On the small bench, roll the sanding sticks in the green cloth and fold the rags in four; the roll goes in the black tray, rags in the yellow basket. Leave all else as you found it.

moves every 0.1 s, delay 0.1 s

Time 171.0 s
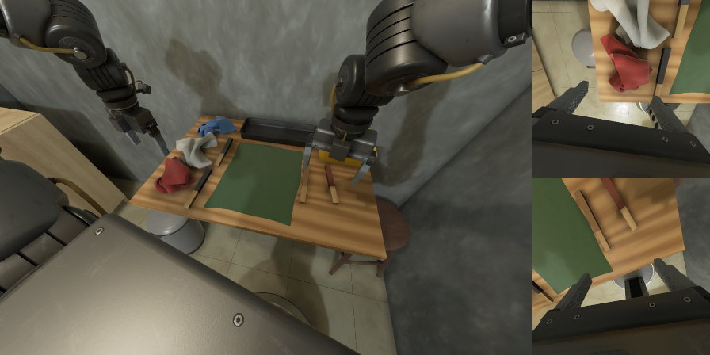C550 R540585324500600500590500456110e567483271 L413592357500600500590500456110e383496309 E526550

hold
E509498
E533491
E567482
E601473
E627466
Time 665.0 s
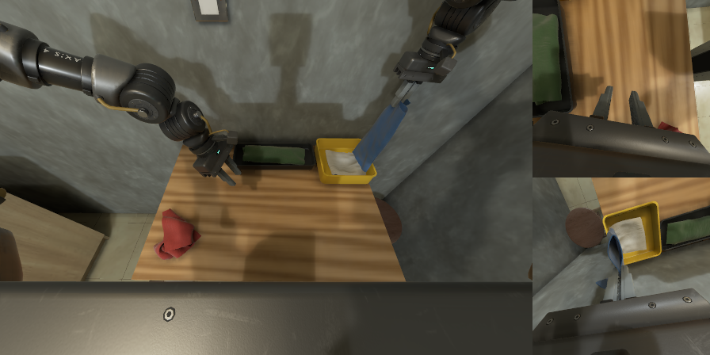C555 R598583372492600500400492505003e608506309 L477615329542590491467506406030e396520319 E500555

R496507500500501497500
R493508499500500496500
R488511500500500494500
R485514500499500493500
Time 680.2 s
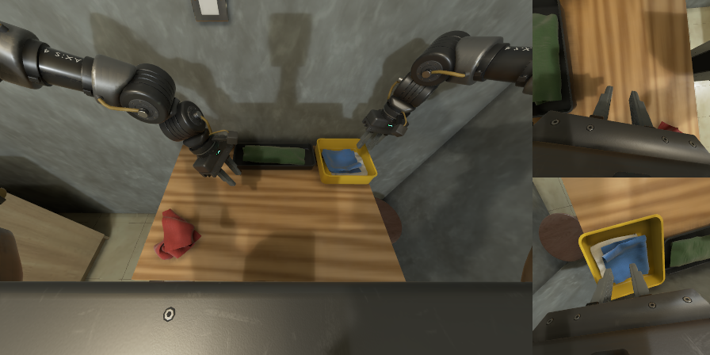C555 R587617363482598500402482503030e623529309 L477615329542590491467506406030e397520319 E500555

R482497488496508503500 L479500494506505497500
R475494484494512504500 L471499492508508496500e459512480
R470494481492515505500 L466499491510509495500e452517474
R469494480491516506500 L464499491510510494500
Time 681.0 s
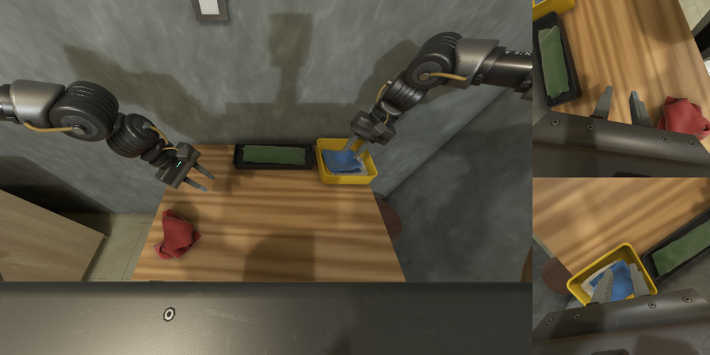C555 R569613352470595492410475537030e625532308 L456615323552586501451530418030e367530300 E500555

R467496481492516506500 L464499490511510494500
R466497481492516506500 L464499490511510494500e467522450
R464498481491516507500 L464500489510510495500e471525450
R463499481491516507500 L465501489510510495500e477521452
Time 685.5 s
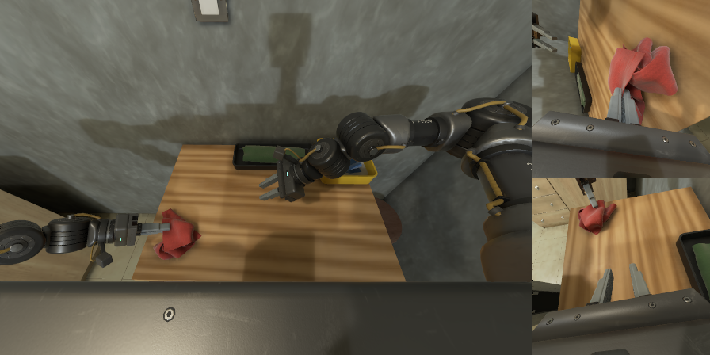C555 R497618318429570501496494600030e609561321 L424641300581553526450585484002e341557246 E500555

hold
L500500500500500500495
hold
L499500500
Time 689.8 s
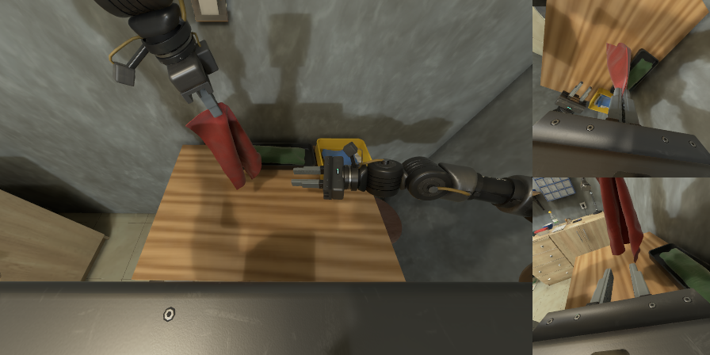C555 R520606324406528521523501597030e642576286 L475561336522596519467489594002e400493304 E500555

L503498502501501500500
hold
hold
hold
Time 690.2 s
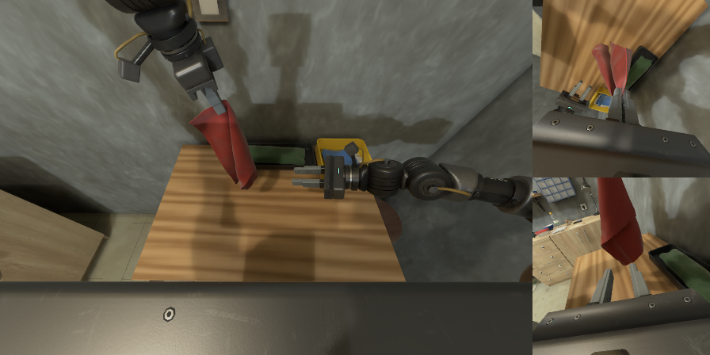C555 R520605324406527522523501597030e643576285 L476560336521596520468487594002e402492305 E500555

hold
hold
hold
hold
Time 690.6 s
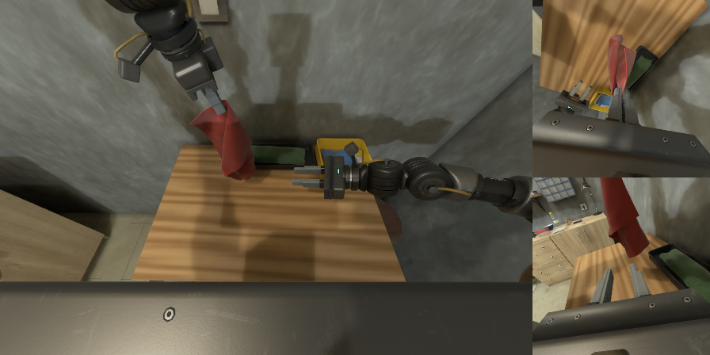C555 R520605324406527522523501597030e643576285 L476560336522596520468487594002e402493305 E500555

hold
hold
hold
hold
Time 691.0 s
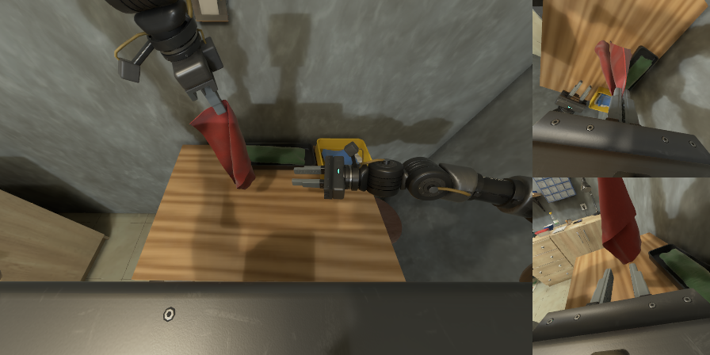C555 R520605324406527522523501597030e643576285 L476560336522596520468487594002e402493305 E500555

hold
hold
hold
hold
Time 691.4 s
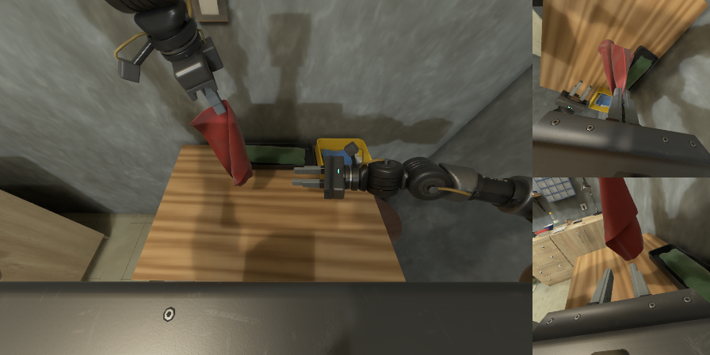C555 R520605324406527522523501597030e643576285 L476560336522596520468487594002e402493305 E500555

hold
hold
hold
hold
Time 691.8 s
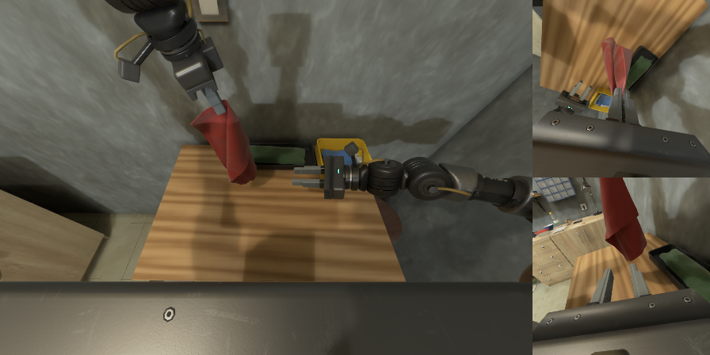C555 R520605324406527522523501597030e643576285 L476560336522596520468487594002e402493305 E500555

hold
hold
hold
hold
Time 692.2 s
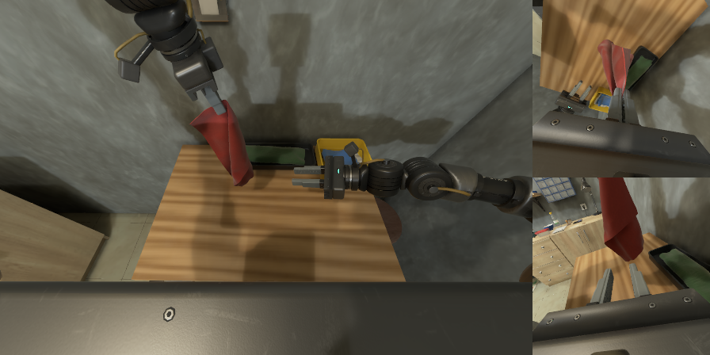C555 R520605324406527522523501597030e643576285 L476560336522596520468487594002e402493305 E500555

hold
hold
hold
hold
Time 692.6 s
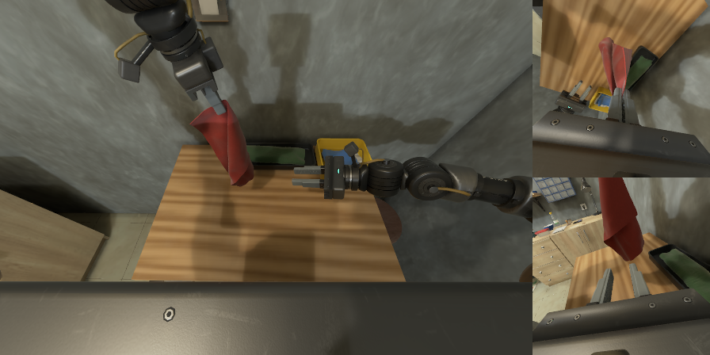C555 R520605324406527522523501597030e643576285 L476560336522596520468487594002e402493305 E500555

hold
hold
hold
hold
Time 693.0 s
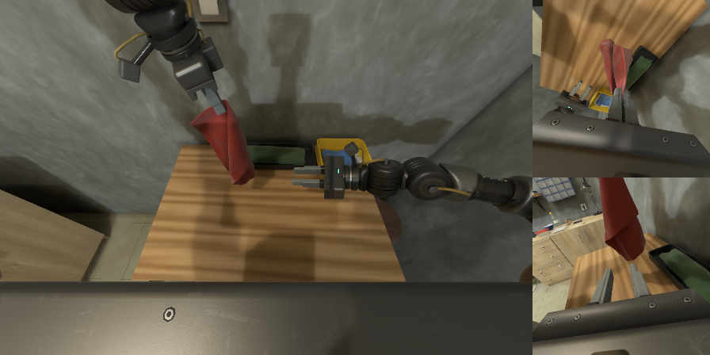C555 R520605324406527522523501597030e643576285 L476560336522596520468487594002e402493305 E500555

hold
hold
hold
hold
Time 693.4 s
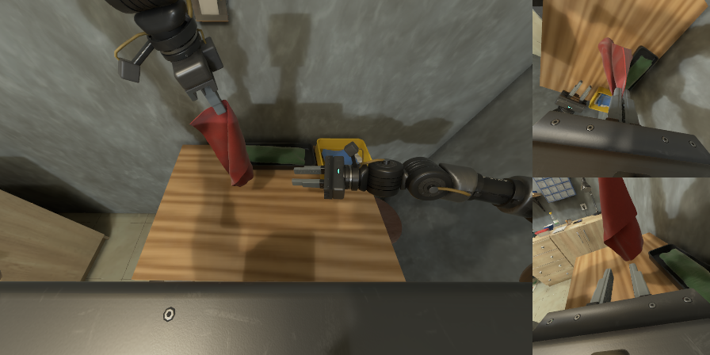C555 R520605324406527522523501597030e643576285 L476560336522596520468487594002e402493305 E500555

hold
hold
hold
hold
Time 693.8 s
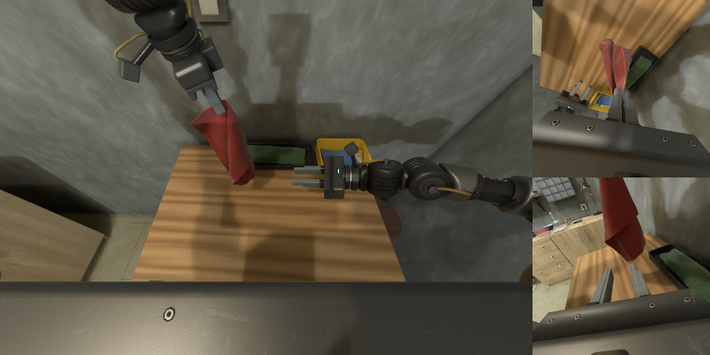C555 R520605324406527522523501597030e643576285 L476560336522596520468487594002e402493305 E500555

hold
hold
hold
hold
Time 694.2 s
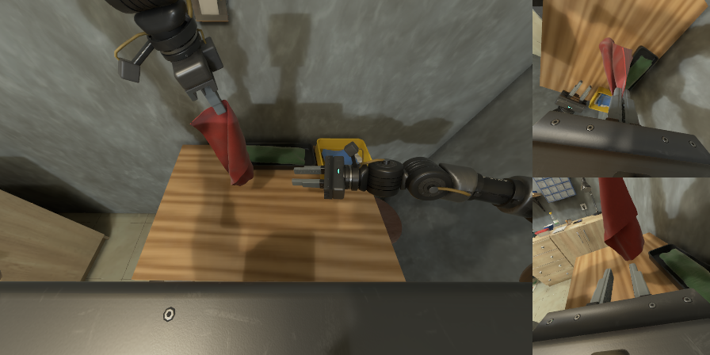C555 R520605324406527522523501597030e643576285 L476560336522596520468487594002e402493305 E500555

hold
hold
hold
hold
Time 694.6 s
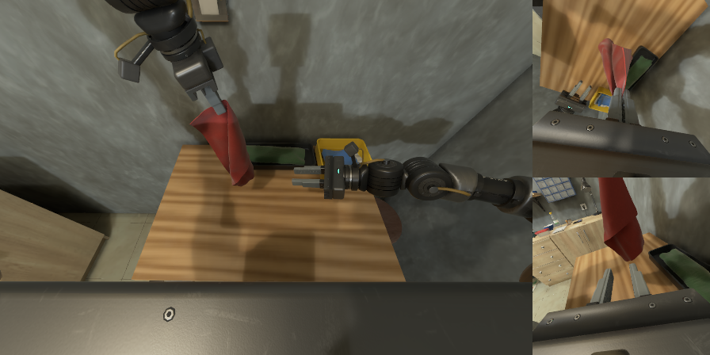C555 R520605324406527522523501597030e643576285 L476560336522596520468487594002e402493305 E500555

hold
hold
hold
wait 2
R500498500500500499496 L500500500499498500500
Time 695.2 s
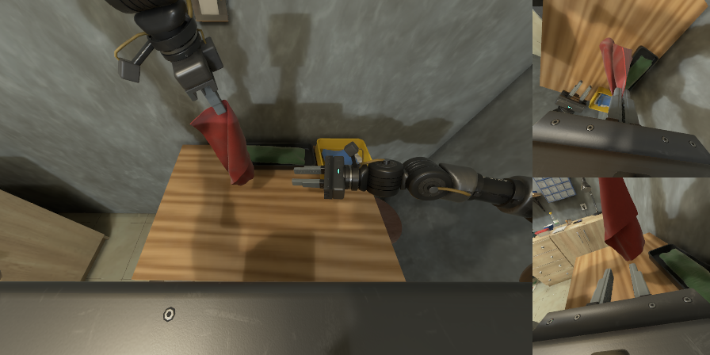C555 R520605324406527522523501597030e643576285 L476560336522596520468487594002e402493305 E500555

R500495500 L500500500498495499500
R500491501501499498500 L500500500497490498500
R501489501501498496500 L500500499497486496500
R501487501501498495500 L501499499496483496500
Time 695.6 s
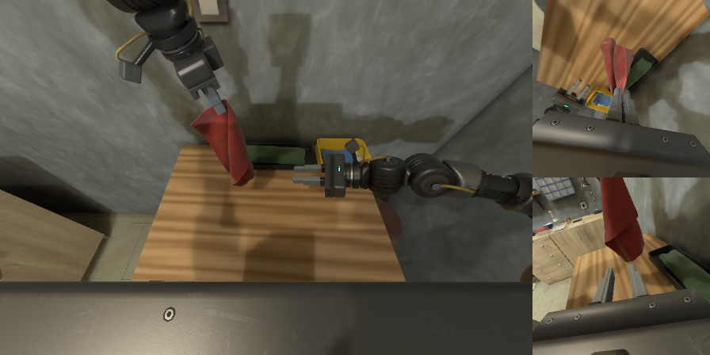C555 R520603325407529521522499598026e643574286 L476560336521596519459491591002e402493305 E500555

R500486501500498495500 L500499499495481495500
R500485501500498495500 L501499500495481495500
R501485502501497495500 L500500500495481495500
R501485502501497495500e499480508 L500500500495481496500
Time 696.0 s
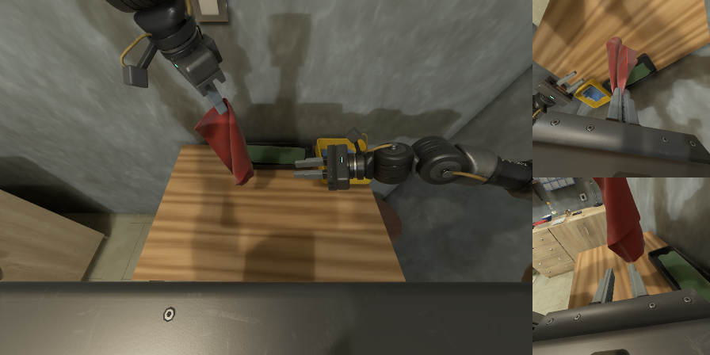C555 R520597325408535519519497598026e643569289 L477560336523595519438500578002e401494306 E500555

R501486502501498495500 L501500500494481496500
R501485501501498495500 L501499500495481495500
R501486501501498495500 L501499500495481495500e498500500
R501485501500497495500 L501499500495481495500
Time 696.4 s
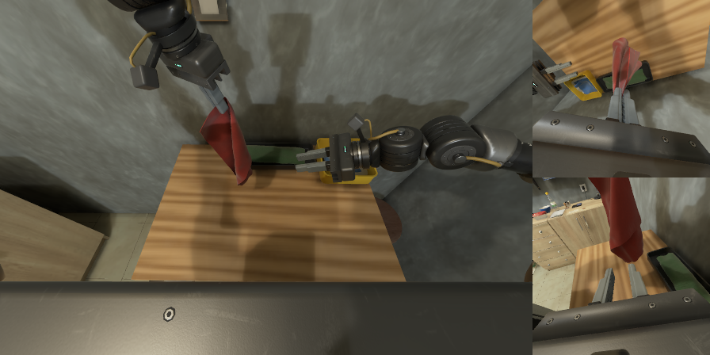C555 R521592326410541516516495599026e642561291 L477560336524595518420509559002e401495306 E500555

R501486501500497495500 L501500499494481496500e500495496
R501486502501498495500 L501500500495481496500e499494494
R501485502501498495500 L501499500495481496500
R501485501501498495500 L501499499495482495500
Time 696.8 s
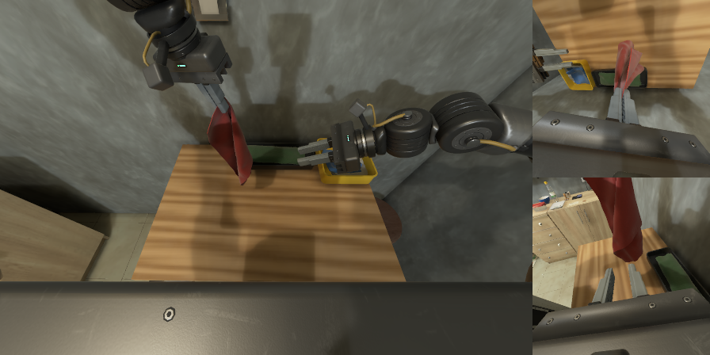C555 R521586326413547514512493599026e641555294 L478560336525595518408518535002e401494305 E500555

R501485502500498495500 L501499499494482495500
R500486502501498495500 L500500500494481495500
R499485502501498495500 L500500500494481496500
R499486501501498495500 L501500500494481496500e499500500
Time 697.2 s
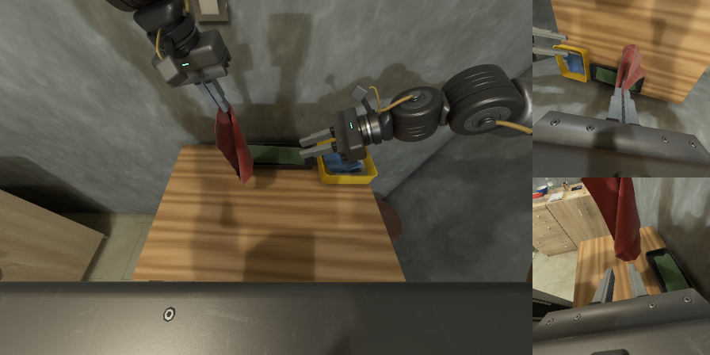C555 R522580327416553512509491599026e639548296 L478559336527595517404526509002e400495306 E500555

R499485501501498495500 L502499499494481496500
R499486501501498495500 L502499499495482496500
R499485502501499496500 L501500500495482496500
R498485503501499496500 L501500500494481495500
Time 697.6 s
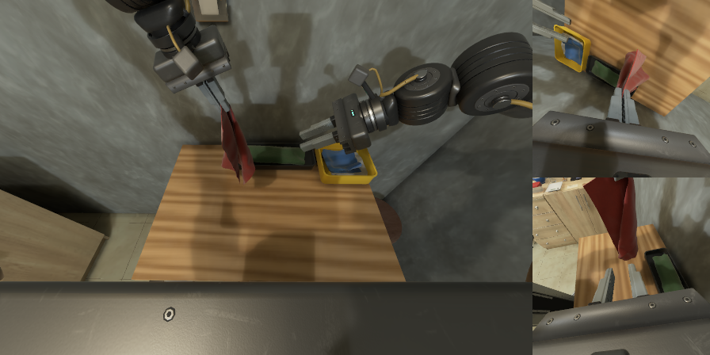C555 R521575328420558511506490599026e636542299 L478559336528595517406531483002e400495306 E500555

R498486502501499495500 L501499500494481495500
R497486502501499495500 L501499500494481496500
R497486502501500495500 L501500500494481496500
R497486502501500495500 L502500499494482496500
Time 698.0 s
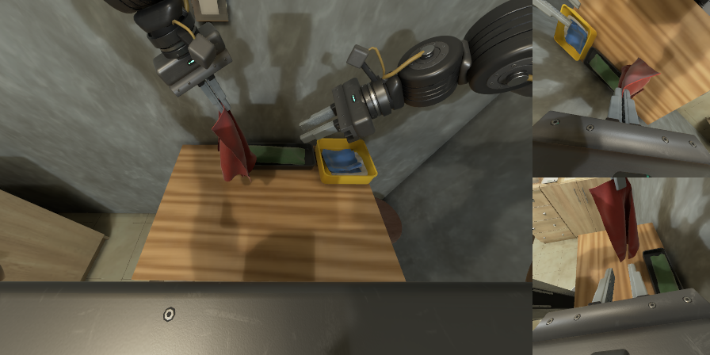C555 R521569329423563510504488599026e633535301 L479559336529594516416533456002e399497307 E500555

R497486502502500495500 L502500499494482496500
R496486502502500495500e489478503 L501499500493482496500
R495486502502500495500 L501499500493481496500
R495486502501500495500 L501499499494481495500
